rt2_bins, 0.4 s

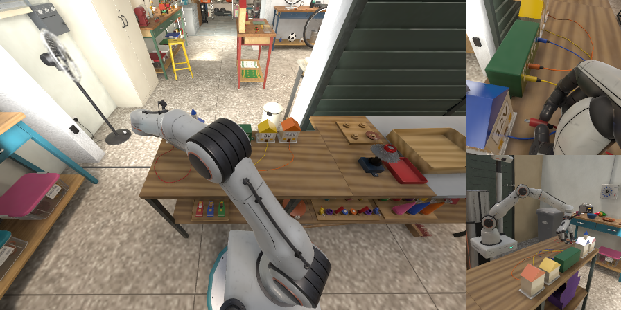R 582 395 924, 47 7 -88, -7 -99 -12, 0, tips 25 51 154, 26 79 156, 9 63 90, -14 60 81, -31 59 73. Camera 18 163 1516, 64 4 -77, 6 -100 0

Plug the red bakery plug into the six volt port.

0 133 57 129 143 128 133 255 128 130 127 128 126 127 128 128 128 128 128 127 128 128 128
